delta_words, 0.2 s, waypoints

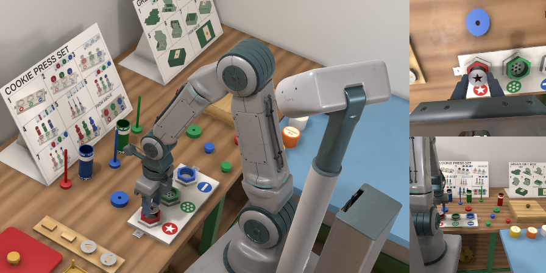R 37 1305 1212, 0 100 0, 51 0 86, 39. Base. Camera 1367, 9 65 75, 99 -13 0

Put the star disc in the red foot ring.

R down 5 close 9 B500500500
